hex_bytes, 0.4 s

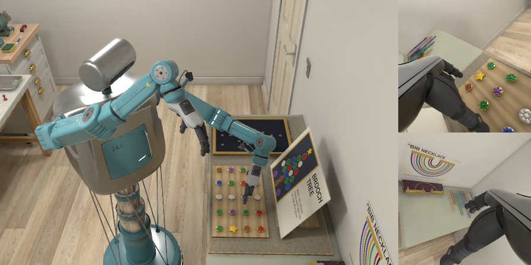R -36 766 851, 0 100 0, 61 0 -79, 96, tips 15 -12 123, 21 106 124, 4 106 125. L 170 1240 1050, -15 99 5, 24 -1 97, 72, tips 15 12 123, 16 -105 124, 6 -44 74. Base. Camera 1386, -2 65 76, 100 3 0

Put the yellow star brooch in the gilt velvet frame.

8008008008008008000008008008008008008008008008008F04129057DB6C1B84400800800800800800800800800800800800800
